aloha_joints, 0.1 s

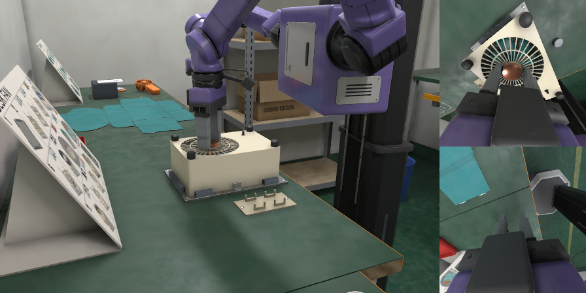R joints 137 70 45 137 71 95 -60, 356 -240 918, 0 0 -100, -100 -2 0, 26. L joints 147 28 31 127 -39 -57 41, 391 154 900, 0 -1 -100, -54 -84 1, 48. Torso joints 693. Base. Camera 508 963 1163, -16 -93 -32, -98 17 -1
[2.568, 0.485, 0.540, 2.215, -0.680, -0.994, 0.715, 0.52, 2.396, 1.222, 0.784, 2.393, 1.247, 1.667, -1.050, 0.28, 0.693, 0.000, 0.000, 0.000]

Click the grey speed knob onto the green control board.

[2.580, 0.491, 0.544, 2.215, -0.665, -1.008, 0.712, 0.52, 2.395, 1.223, 0.783, 2.394, 1.246, 1.666, -1.049, 0.28, 0.693, 0.000, 0.000, 0.001]
